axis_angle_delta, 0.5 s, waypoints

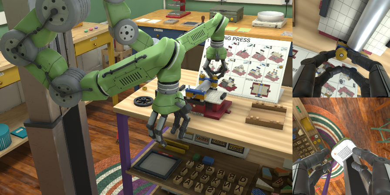R 342 -192 196, 0 0 -100, -65 -76 0, 48, tips 18 -32 146, 18 32 147, -18 32 146, -18 -32 147. L 454 472 136, -1 12 -99, -100 -7 1, 18, tips 19 17 146, 18 -17 146, -18 -5 141, -18 6 141. Base. Camera 479 -991 715, -22 87 -43, 97 22 -4

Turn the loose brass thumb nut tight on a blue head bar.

right position: 0.0 0.0 0.0; rotation: -0.59 -0.81 -0.01 0.2; gripper: 4.8; thumb: 0.0 -0.1 0.0; index: 0.0 0.0 0.0; middle: 0.0 0.0 0.0; ring: 0.0 0.0 0.0
left position: 1.6 -0.9 0.0; rotation: 0.00 0.00 -1.00 64.1; gripper: 0.3; thumb: 0.0 -2.3 -1.1; index: 0.0 3.3 -1.7; middle: 0.0 1.8 -0.9; ring: 0.0 -1.8 -0.9
base: 0.0 0.1 0.0
